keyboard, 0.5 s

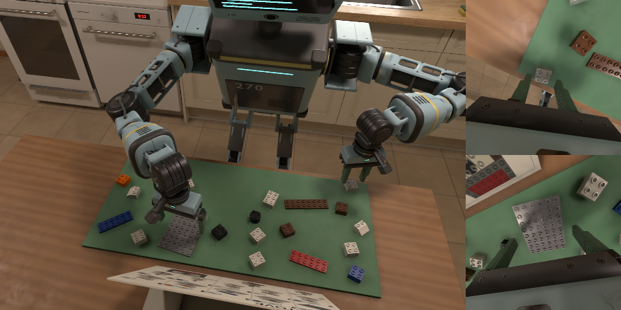R -128 786 500, 1 100 0, -94 1 33, 110. L 373 786 661, 1 100 1, -99 1 -11, 46. Base. Camera 843, 1 72 69, 100 -1 0

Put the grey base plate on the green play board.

R> d1 f6 s1 L> d1 f1
